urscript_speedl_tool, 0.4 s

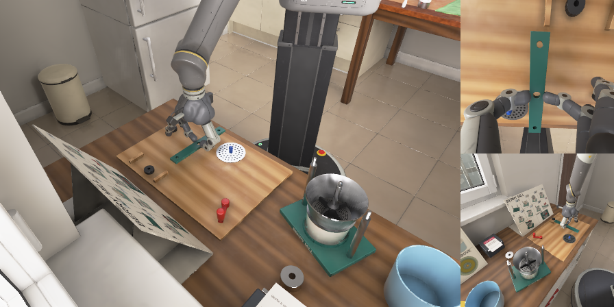R -102 661 769, 0 100 0, -74 -1 67, 20, tips 0 -23 158, 30 107 170, 0 20 160, -30 107 169. Base. Camera 1461, 0 68 74, 100 1 0

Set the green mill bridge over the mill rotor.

speedl(in_tool([0.001, -0.005, -0.021, 0.00, 0.00, -0.04]), a=5)
rq_move(247)
set_thumb([0.000, 0.005, -0.003])
set_index([0.000, -0.010, 0.006])
set_middle([0.000, -0.008, -0.004])
set_ring([0.000, -0.012, 0.006])
set_base([0.000, 0.000, 0.000])
